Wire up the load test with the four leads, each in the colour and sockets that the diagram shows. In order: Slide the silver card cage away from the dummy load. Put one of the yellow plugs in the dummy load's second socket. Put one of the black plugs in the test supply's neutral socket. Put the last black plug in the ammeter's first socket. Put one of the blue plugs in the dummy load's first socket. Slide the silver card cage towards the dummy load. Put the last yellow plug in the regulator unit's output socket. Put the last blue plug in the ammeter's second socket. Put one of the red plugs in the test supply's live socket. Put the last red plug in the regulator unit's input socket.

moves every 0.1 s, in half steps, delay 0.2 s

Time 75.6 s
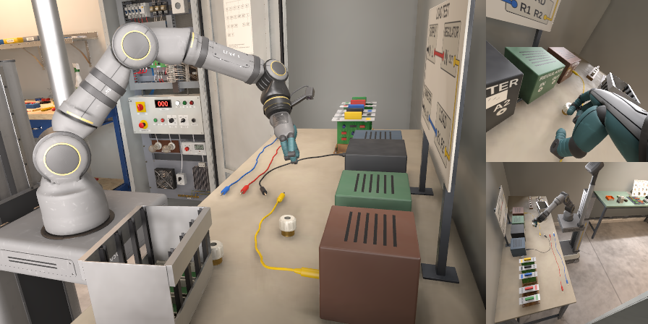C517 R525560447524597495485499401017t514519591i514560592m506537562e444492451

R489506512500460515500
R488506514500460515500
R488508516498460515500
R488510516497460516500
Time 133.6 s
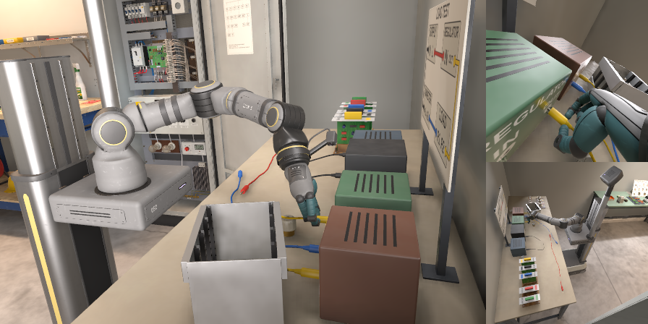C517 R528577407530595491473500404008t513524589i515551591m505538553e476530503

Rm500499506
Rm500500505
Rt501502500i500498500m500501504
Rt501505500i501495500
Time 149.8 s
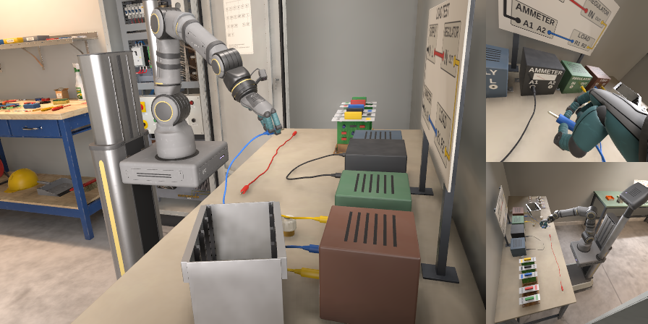C517 R518553471529595510529501404002t515527590i516547591m506538552e452479548

R538548448498544501500t504523485i505480483
R537550451499546503500t504523486
R535552451499544503500
R536554453498544501500t503522486
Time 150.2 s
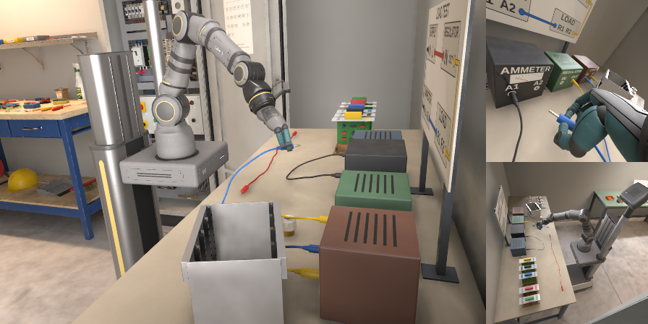C517 R525561462530595501503500400002t516528589i516547591m506538552e470486546

R538556454500544500500
R545556457500542500500
R546550460501534502500
R545540469498524501500
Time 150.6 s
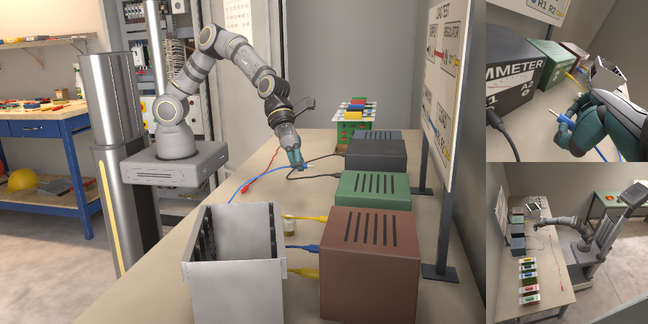C517 R532571453528596493475500403002t516528590i516547591m506538552e487499544

R534526481498514501500
R520512491
R507504496500502500500t503521488i505480485
R499500498t502517491i504484488m500500499
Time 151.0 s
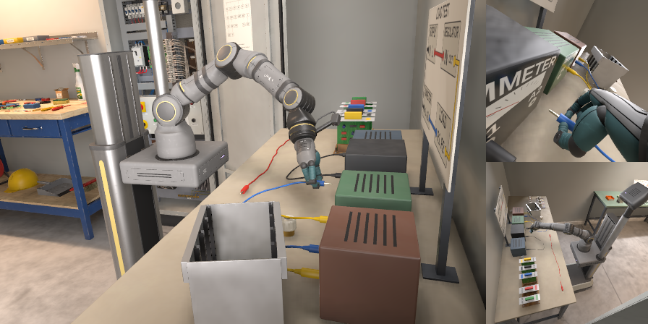C517 R539578448526596489461500408002t516528590i516547591m506538552e494510541

Rt502513494i503487492
Rt501510496i502490494
Rt501510495
R502498499m500500501
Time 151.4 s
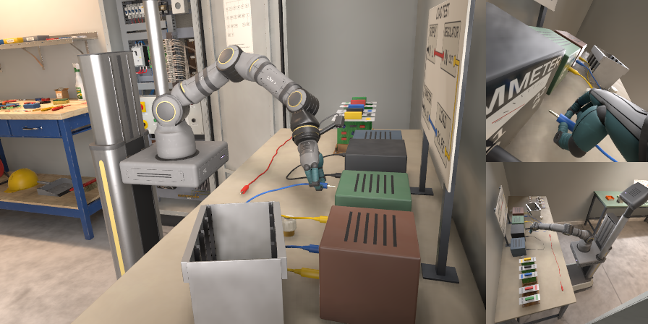C517 R540578447526596489461500408002t516528590i516547591m506538552e494510541

R511498496500496500500
R522498491500492500500
R526500490
R527500492500494500500
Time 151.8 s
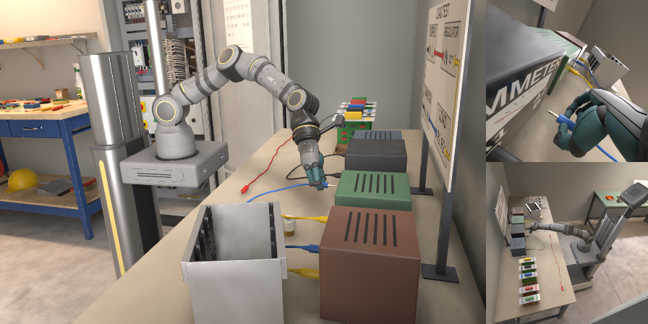C517 R541578447526596489462500407003t515527590i517547592m506538552e495511540

R521500493
R519498494
R511500494
Rt502512495i502488492
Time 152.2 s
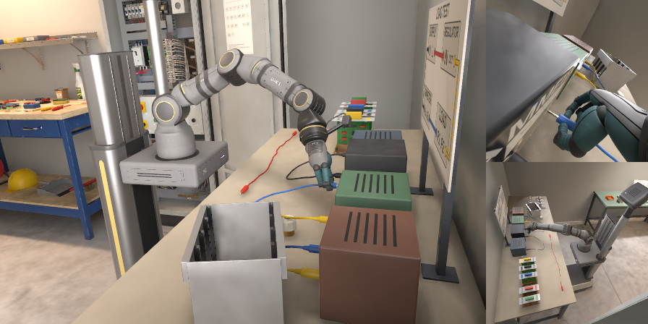C517 R545578446526596490465500406003t515527590i517547592m506538552e495514537

Rt502514493i502486490
Rt502517491i503484488
Rt503519489i504483487
R504498499t504522486i505480484
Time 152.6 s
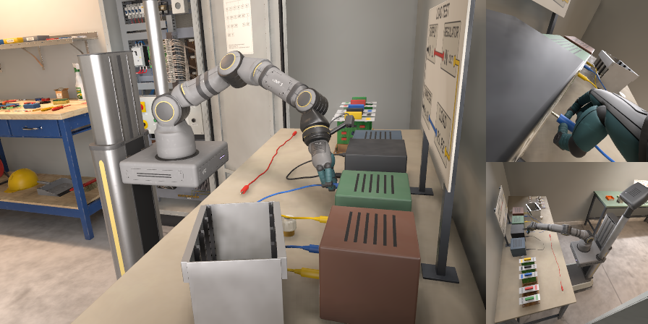C517 R546578445527596490465500406002t515527590i516547591m506538552e495514537

R510498497t504523486i505479483
R519498494
R524500490
R527500492
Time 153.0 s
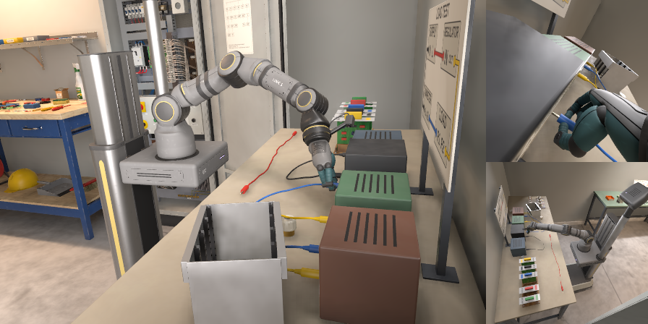C517 R547578445526596490465500406002t515528590i516546591m506538552e495515536

R521500493
Rt505522485
hold
hold
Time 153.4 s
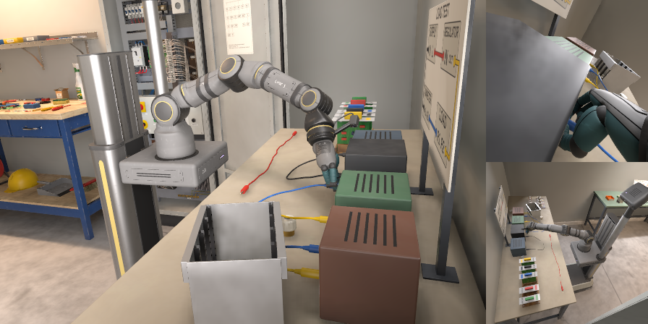C517 R548578444526596490465500406002t513528590i516547591m506538552e496518534

hold
Rt505517490i504483488
R510498499t501506498i501494497
R497498503t500499500i500500501
R480498510i500501500
R465498515t501498499i500501499
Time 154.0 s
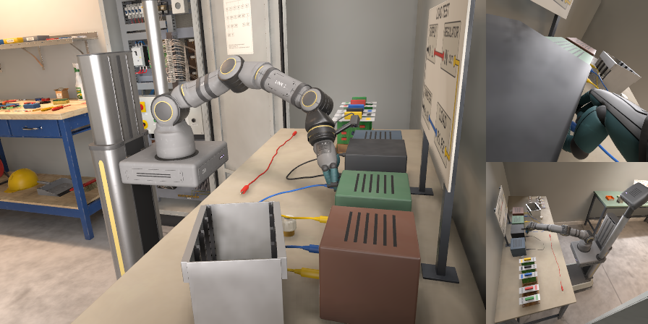C517 R549577444527596490465500406002t511528589i515548592m506538552e496517535

R455498518t500498500i500501499
R467498515t500494500i499506499m500499501
R483498507t501495501i499507500m500499505
Rt502498501i499505500
